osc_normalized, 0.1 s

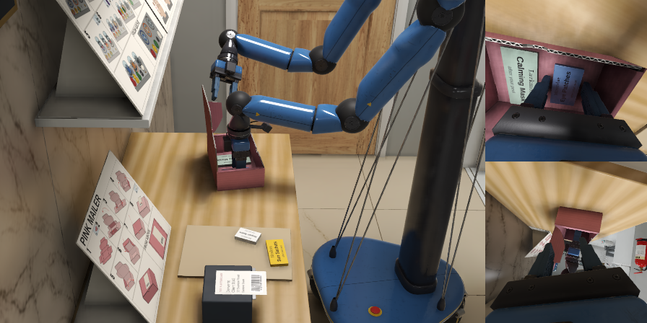R 568 -196 143, 21 80 -57, -93 -3 -37, 50. L 554 52 24, 0 0 -100, -2 100 0, 61. Base. Camera 795 1629 1061, -13 -83 -53, -99 15 1

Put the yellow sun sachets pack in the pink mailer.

[0.000, 0.000, 0.000, 0.000, 0.000, 0.000, -0.05, -0.002, 0.030, 0.155, 0.000, 0.000, 0.035, -0.30, 0.000, 0.000, 0.000]
